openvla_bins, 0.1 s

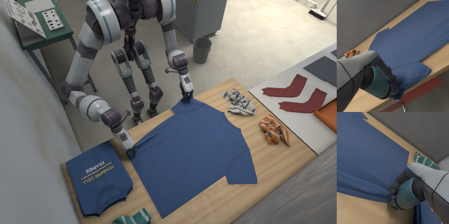R -225 223 1239, 0 56 83, 53 70 -48, 1, tips 21 50 154, 29 74 154, 6 69 155. L 117 -105 1415, 1 57 82, -52 -70 49, 0, tips 22 -47 154, 32 -63 155, 7 -61 154. Base. Camera 1971, 0 -56 -83

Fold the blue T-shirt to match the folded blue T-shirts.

128 127 126 128 128 128 0 128 128 128 128 128 128 128 128 128 128 128 128 128 128 128 0 128 128 128 128 128 128 128 128 128 128 128 128
